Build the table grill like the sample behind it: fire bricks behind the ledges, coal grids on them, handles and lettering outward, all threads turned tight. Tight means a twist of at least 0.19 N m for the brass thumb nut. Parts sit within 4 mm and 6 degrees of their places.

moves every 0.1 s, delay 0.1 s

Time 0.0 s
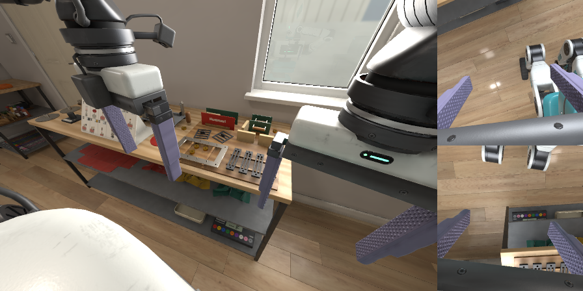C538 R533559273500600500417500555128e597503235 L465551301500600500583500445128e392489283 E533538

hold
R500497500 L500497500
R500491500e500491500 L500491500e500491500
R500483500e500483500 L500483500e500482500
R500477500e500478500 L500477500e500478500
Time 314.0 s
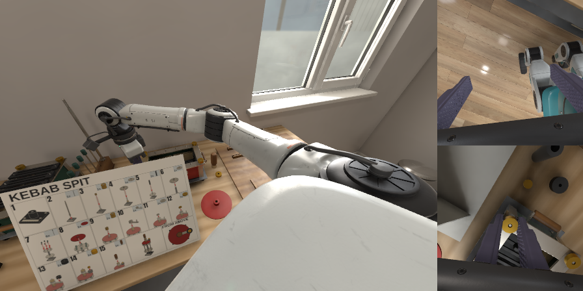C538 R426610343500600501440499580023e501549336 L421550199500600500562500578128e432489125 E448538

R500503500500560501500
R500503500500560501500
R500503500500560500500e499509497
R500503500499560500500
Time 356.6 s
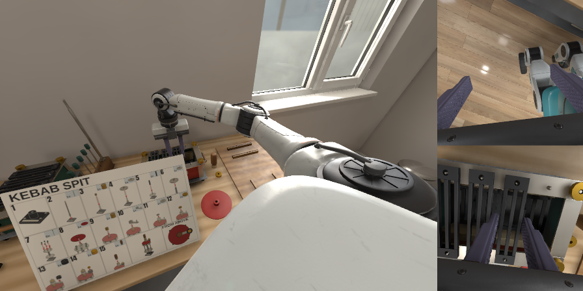C538 R454610370500600502595500532038e525551345 L421550199500600500562500578128e432489125 E448538

R500472500499500500500
R506466500
R516469500
R529480500500500500505
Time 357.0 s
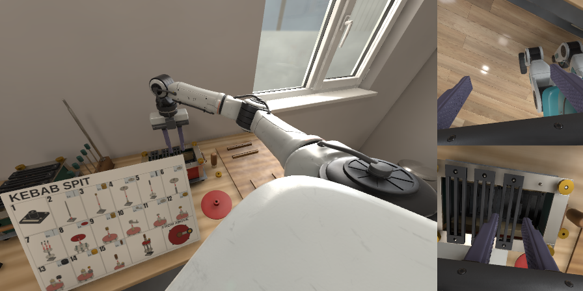C538 R456598370500600501595500532038e525547346 L421550199500600500562500578128e432489125 E448538

R542493500
R551502501
R554504501
R554504500
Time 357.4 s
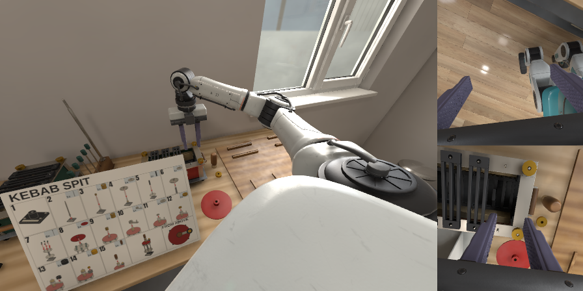C538 R478595370499600502595500532043e548546347 L421550199500600500562500578128e432490125 E448538

R553505500
R553505501
R553505501
R553505500
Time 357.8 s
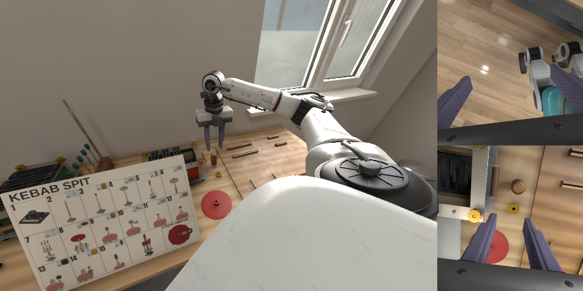C538 R499597370499600502595500532043e565544343 L421550199500600500562500578128e432490125 E448538

R553504500
R553504501
R553505501
R554505501
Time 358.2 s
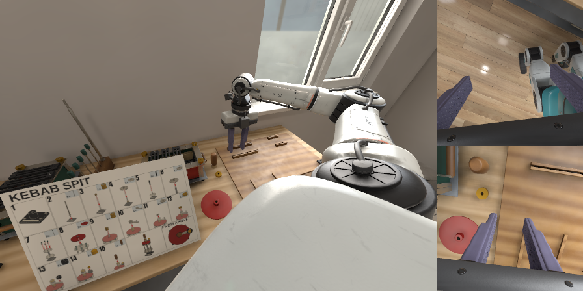C538 R522599370499600501595500532043e585537333 L421550199500600500562500578128e432490125 E448538

R553504500e531485470
R553504500e526489471
R553504501
R554504501
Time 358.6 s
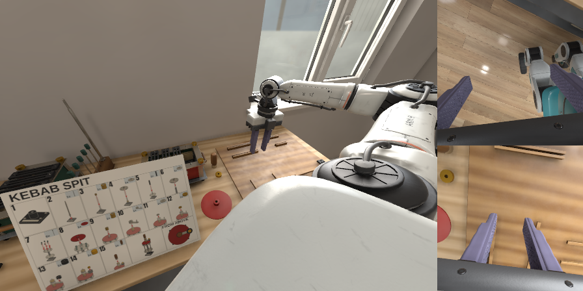C538 R546601370499600501595500532043e599530319 L421550199500600500562500578128e432489125 E448538

R553504501
R553505501
R553505501
R553504500e510498480
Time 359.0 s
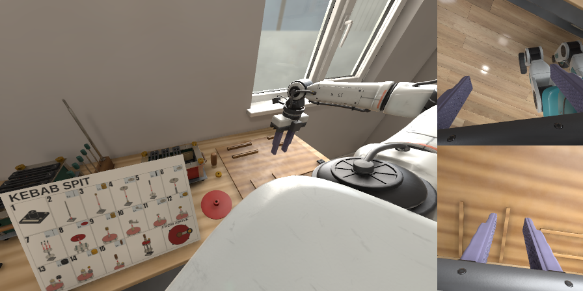C538 R570603370499600501595500532043e607525307 L421550199500600500562500578128e432489125 E448538

R553504501e509501482
R553504501e507501485
R553504501e505501488
R553505500e504502491
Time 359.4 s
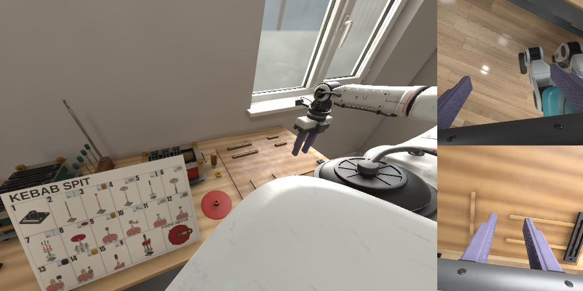C538 R596605370499600501595501532043e611525297 L421550199500600500562500578128e432490125 E448538

R553505500e503504495
R553504501e502506498
R553504501500500499500
R553505501
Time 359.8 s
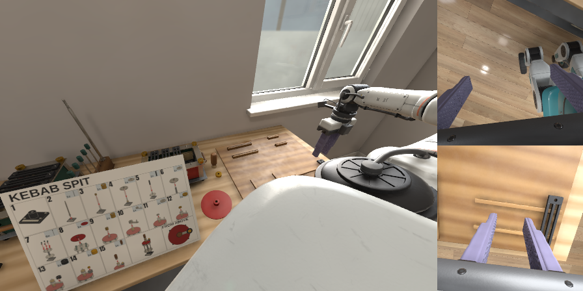C538 R616607370499600501595501532043e612526296 L421550199500600500562500578128e432490125 E448538

R552506501
R544511501
R532519501
R519529501
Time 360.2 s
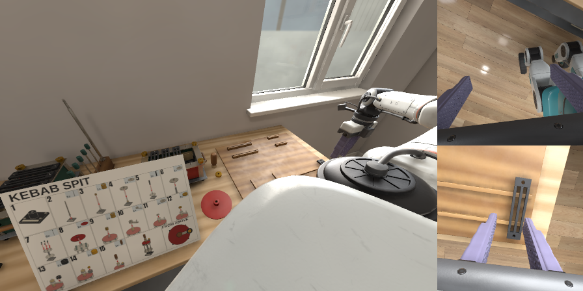C538 R637611370499600501595501532043e611530300 L421550199500600500562500578128e432490125 E448538

R508537501
R501535501
R499526501
R500515500e499511502
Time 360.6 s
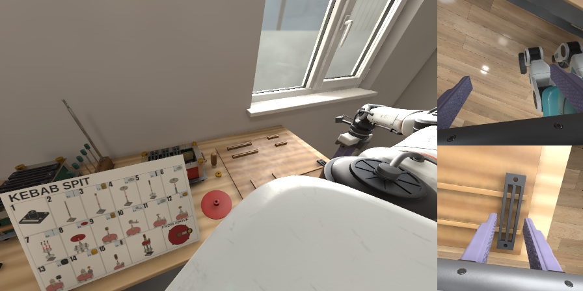C538 R640626370500600501595500532043e610537304 L421550199500600500562500578128e432490125 E448538

R500506500
hold
hold
hold
R500503500
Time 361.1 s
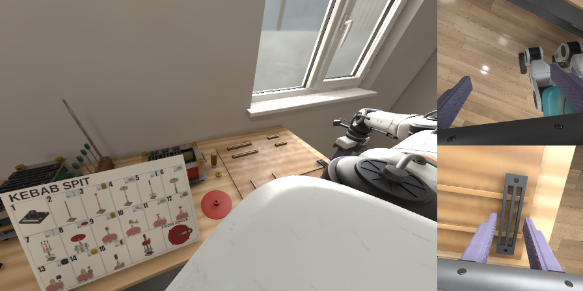C538 R640629370500600501595500532043e610540305 L421550199500600500562500578128e432489125 E448538

R500507501
R500511502499500500500
R500512501
R499509501
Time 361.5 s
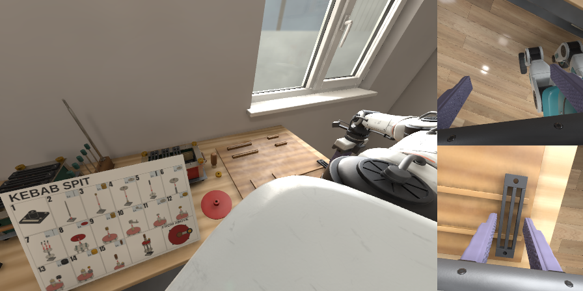C538 R640631371500600500595500532043e609542306 L421550199500600500562500578128e432489125 E448538

R500505500
hold
R500501500
R500500500500500500460
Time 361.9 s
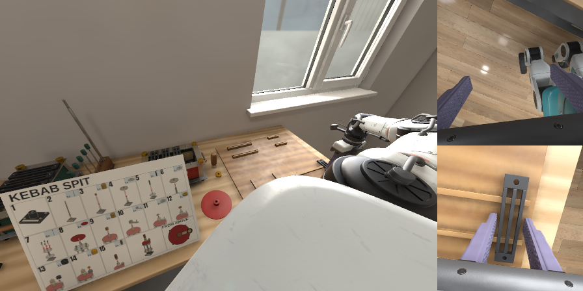C538 R640634371500600500595500532043e608543307 L421550199500600500562500578128e432489125 E448538

R500500500500500500460
R500500500500500500460
R500500500500500500460
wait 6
R500495500
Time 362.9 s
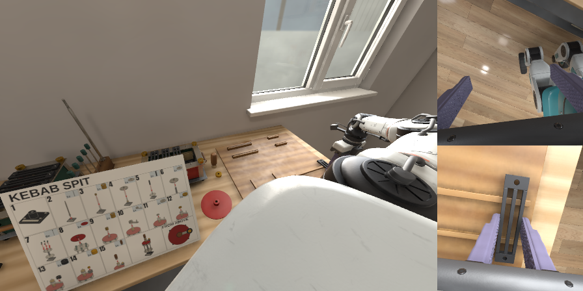C538 R640634371500600500595500532033e608543307 L421550199500600500562500578128e432489125 E448538

R499488500
R499475499
R499462500
R498454500
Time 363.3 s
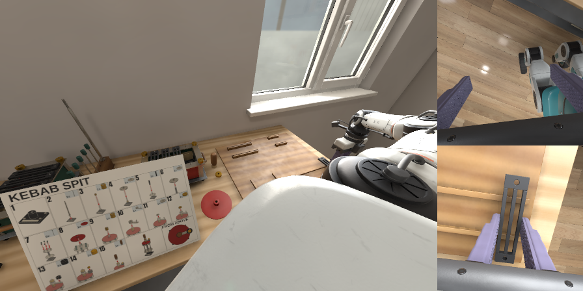C538 R640626371500600500595500532033e609537305 L421550199500600500562500578128e432489125 E448538

R493454499
R480465500e504482487
R467479500e505489487
R455490501
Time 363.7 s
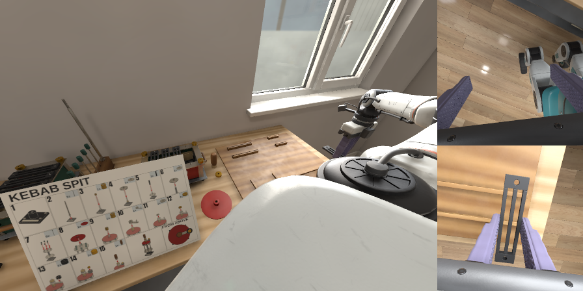C538 R636610371500600500595500532033e611530301 L421550199500600500562500578128e432489125 E448538

R449495501
R447497500
R447497500
R447498500
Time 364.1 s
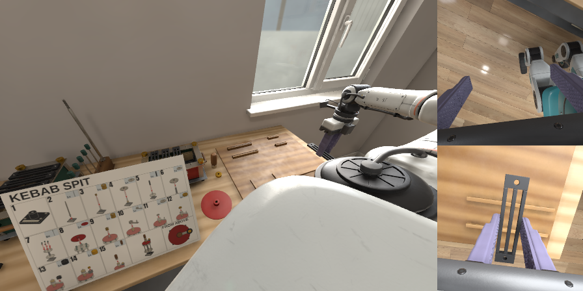C538 R615607371501600500595499532033e612526297 L421551199500600500562500578128e432489125 E448538

R446498501e497500507
R447497501e496502510
R447497501e494501513
R447497500e493502515
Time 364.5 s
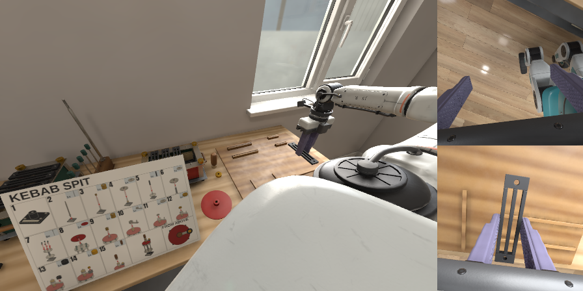C538 R591606372500600500595500532033e610525300 L421551199500600500562500578128e432489125 E448538

R447497500
R447497501
R447497501
R447497501
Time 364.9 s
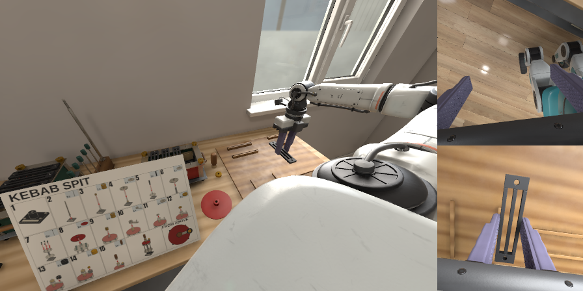C538 R565605372500600500595500532033e604526312 L421550199500600500562500578128e432489125 E448538

R447497500
R447497500
R447497501
R447497501
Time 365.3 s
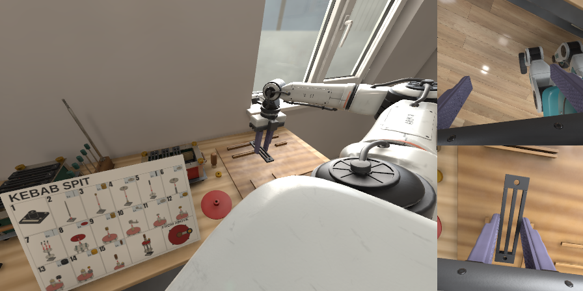C538 R544604373500600500595500532033e598530321 L421550199500600500562500578128e432489125 E448538

R447497501
R447497500
R447497500
R447497501
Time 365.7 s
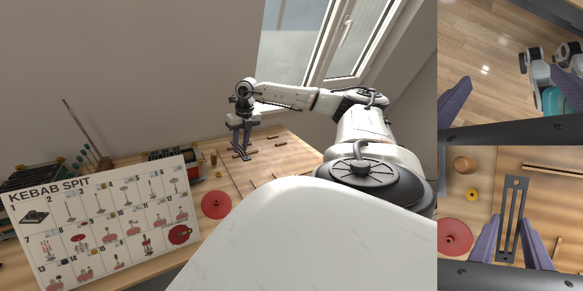C538 R518603373500600500595500532033e580540336 L421550199500600500562500578128e432489125 E448538

R447497501e459511520
R447497500e456509517
R447496501e454509514
R447498501e452507511
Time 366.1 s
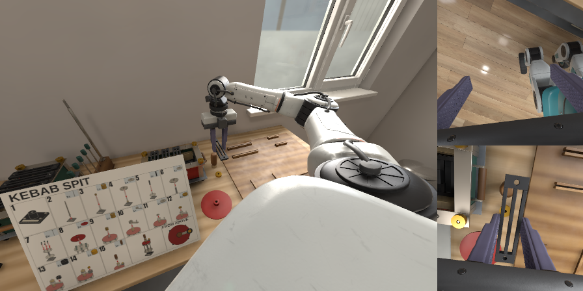C538 R494602373500600499595500532033e560545345 L421550199500600500562500578128e432489125 E448538

R448497501
R450499500
R456502500
R469504501
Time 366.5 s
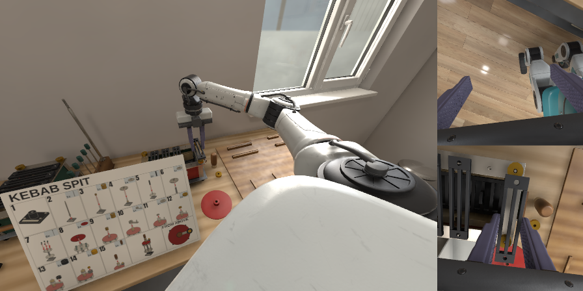C538 R475601374501600499595500532033e543547347 L421550199500600500562500578128e432489125 E448538

R484506500501500501500
R494504500
hold
hold
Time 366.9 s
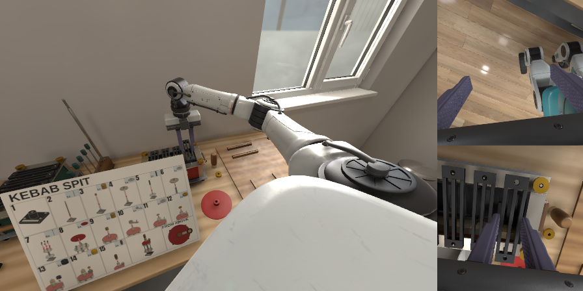C538 R465603374500600500595500532033e535548347 L421550199500600500562500578128e432489125 E448538

hold
R500500499
R500501498
R500502498
R500503498
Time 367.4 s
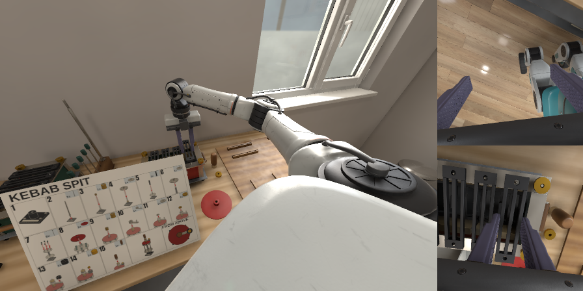C538 R465604374500600500595500532033e535548347 L421550199500600500562500578128e432489125 E448538

R500504499
R500504500
R500504500
R500504500
